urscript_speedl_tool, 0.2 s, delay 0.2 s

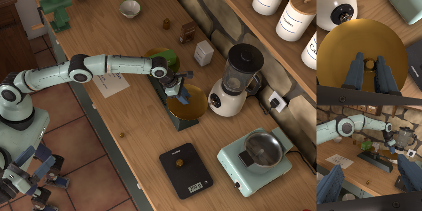R -309 1109 420, 56 7 82, 77 -40 -49, 94. L 211 1287 765, 58 80 -14, -23 0 -97, 22. Camera 1470, 6 87 49, 100 -7 0

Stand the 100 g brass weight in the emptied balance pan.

speedl(in_tool([0.000, 0.000, 0.000, 0.00, 0.00, 0.00]), a=5) # right
rq_move(0) # right
speedl(in_tool([-0.005, -0.004, 0.015, 0.00, 0.00, 0.00]), a=5) # left
rq_move(255) # left
